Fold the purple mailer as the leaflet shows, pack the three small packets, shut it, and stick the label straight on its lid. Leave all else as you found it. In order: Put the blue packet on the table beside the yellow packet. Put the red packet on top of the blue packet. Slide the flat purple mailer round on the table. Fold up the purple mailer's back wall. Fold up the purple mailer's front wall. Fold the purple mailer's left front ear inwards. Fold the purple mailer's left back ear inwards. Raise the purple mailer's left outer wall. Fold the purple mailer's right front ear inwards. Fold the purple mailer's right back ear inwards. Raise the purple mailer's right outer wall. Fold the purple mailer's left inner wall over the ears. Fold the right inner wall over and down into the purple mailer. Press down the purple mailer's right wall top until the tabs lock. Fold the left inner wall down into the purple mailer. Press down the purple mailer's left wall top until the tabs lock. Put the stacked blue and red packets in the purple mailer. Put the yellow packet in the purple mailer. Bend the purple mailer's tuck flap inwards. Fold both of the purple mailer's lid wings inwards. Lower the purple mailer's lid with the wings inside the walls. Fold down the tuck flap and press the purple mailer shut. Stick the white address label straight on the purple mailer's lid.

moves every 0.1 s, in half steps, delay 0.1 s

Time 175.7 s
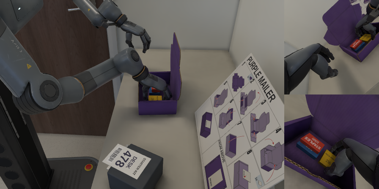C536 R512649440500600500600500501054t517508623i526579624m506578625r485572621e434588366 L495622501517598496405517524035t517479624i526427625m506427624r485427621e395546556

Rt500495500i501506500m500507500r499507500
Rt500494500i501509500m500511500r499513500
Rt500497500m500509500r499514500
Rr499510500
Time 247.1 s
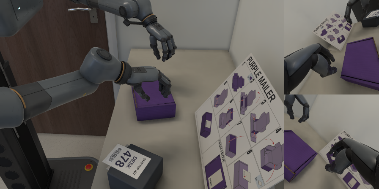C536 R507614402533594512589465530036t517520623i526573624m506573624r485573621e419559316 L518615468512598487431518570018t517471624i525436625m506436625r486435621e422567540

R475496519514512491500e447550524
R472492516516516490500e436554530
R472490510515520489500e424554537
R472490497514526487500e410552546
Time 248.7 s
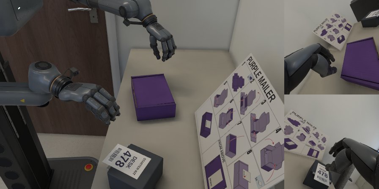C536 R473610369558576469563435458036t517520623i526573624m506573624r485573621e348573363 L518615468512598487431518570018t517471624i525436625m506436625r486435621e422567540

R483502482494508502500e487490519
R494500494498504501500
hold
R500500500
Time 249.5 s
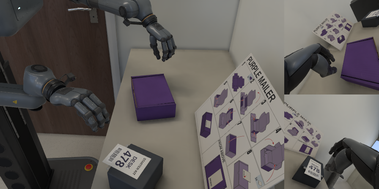C536 R468611364555573460559432458034t517522623i526572624m506572624r485572621e344570367 L518615468512598487431518570018t517471624i525436625m506436625r486435621e422567540

R482556510483500474500t500504500i500496500m500497500
R482558510480498473500i500499500m500499500
R486560509481498475500t500501500i500499500m500499500
R489560506483500474500t500502500i500499500
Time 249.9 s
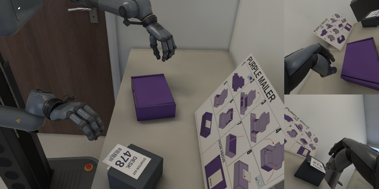C536 R465623366568555451545416469026t517526624i525568624m506568624r486567621e350574361 L518615468512598487431518570018t517471624i525436625m506436625r486435621e422567540

R498560501483500474500t500506499i500497500m500498500
R509556495484498478500t500501500i500499500m500499500
R526538485489500487500t500499500
R538520476m500501500
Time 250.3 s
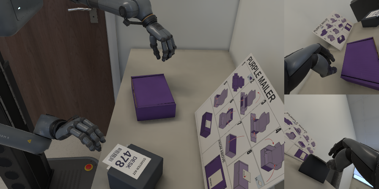C536 R466635366577534446528406480021t517529623i525567624m506566624r486567621e362583361 L518615468512598487431518570018t517471624i525436625m506436625r486435621e422567540

R533508480
R523502486t500499500
R519500487
R519500487
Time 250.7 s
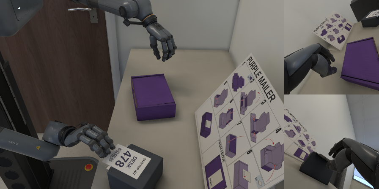C536 R473636362577534446528406481024t517527623i525567624m506567624r486567621e369586360 L518615468512598487431518570018t517471624i525436625m506436625r486435621e422567540

R513500494
R504500499
hold
Rt500502500i500498500m500497500r500497500
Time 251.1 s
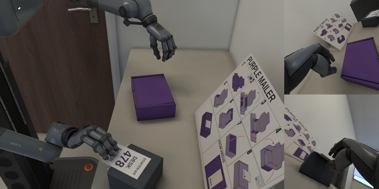C536 R475636360577534446528406481024t517527623i525567624m506567624r486567621e370587359 L518615468512598487431518570018t517471624i525436625m506436625r486435621e422567540

Rt500505500i500496500m500495500r500494500
Ri500496500
Rt500504500i500496500m500495500r501494500
Rt500504500i500496500m500495500r501494500
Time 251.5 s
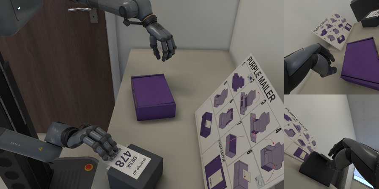C536 R475636360577534446528406481016t517531623i525563625m506563624r486562621e370587359 L518615468512598487431518570018t517471624i525436625m506436625r486435621e422567540

Ri500495500m500495500r501494500
Rt500504500i500495500m500495500r501494500
Rt500504500i500495500m500495500r500494500
Rt500504500i500495500m500495500
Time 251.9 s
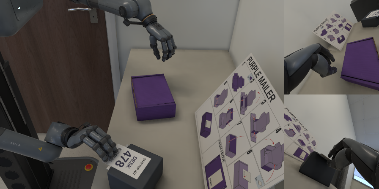C536 R475636360577534446528406481006t517535623i524558625m506557625r487554621e370587359 L518615468512598487431518570018t517471624i525436625m506436625r486435621e422567540

Rt500504500i500495500m500495500
Rt500504500i500495500
Rt500503499i500499499m500499499r500498499
R500496500t501507497i500498498r500497499e493498504
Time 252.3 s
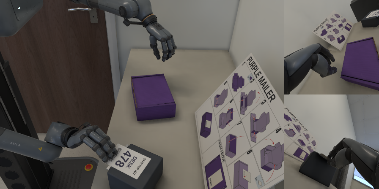C536 R475636361577534446528406481000t517537624i524553625m506553625r487552622e370587359 L518615468512598487431518570018t517471624i525436625m506436625r486435621e422567540

R502480499t501510496i500497498m500498498e485494501
R504460499e478488493
R505452496i500496499m500496499e477486489
R506452498e480486490
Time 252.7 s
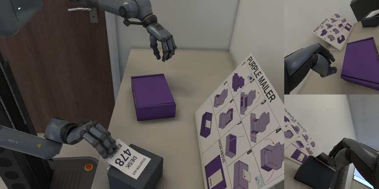C536 R476630360577534446528406481000t517540623i524553624m506553624r487549621e368586359 L518615468512598487431518570018t517471624i525436625m506436625r486435621e422567540

R506452498t501507498i500495498m500496498r500499500e482486489
R503452497e480486492
R503452497
R504454499
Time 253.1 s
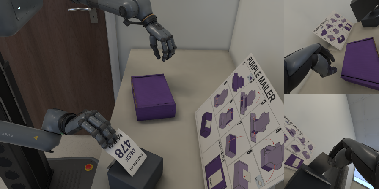C536 R476620359577534446528406481000t517540623i524552624m506552624r487548621e363583357 L518615468512598487431518570018t517471624i525436625m506436625r486435621e422567540

R502472499
hold
hold
hold
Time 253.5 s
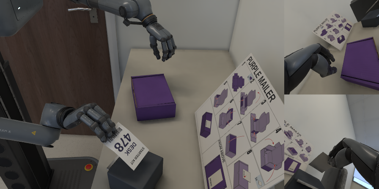C536 R477615359577534446528406481000t517540623i524552624m506552624r487548621e361581356 L518615468512598487431518570018t517471624i525436625m506436625r486435621e422567540

R509502539500490500500
R521504580500480500500
R526504595500478500500e523518513
R527504598500478500500e525520519
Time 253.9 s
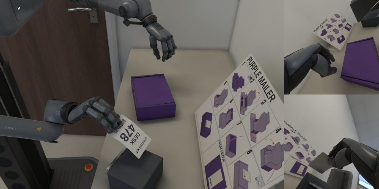C536 R480615371582534453529406484000t517540623i524552624m506552624r487548621e363583356 L518615468512598487431518570018t517471624i525436625m506436625r486435621e422567540

R525506599501478502500e529520518
R525504599503478501500e533520516
R527504598502478499500e536520519
R527504598500476500500e539520521
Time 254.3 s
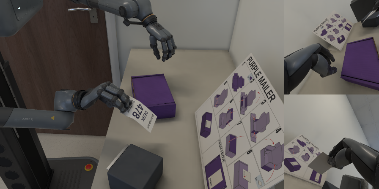C536 R486616393588534467532406488000t517540623i524552624m506552624r487548621e370587361 L518615468512598487431518570018t517471624i525436625m506436625r486435621e422567540

R527506597500476500500e540518518
R525504593500478500500e550518510
R523504587501478502500e556516502
R523504581501476502500
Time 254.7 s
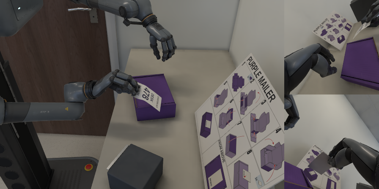C536 R492617415592534482533406494000t517540623i524552624m506552624r487548621e380592365 L518615468512598487431518570018t517471624i525436625m506436625r486435621e422567540

R521502573500476500500
R518502566500478500500e553508495
R516502554500478500500
R512502542500478500500
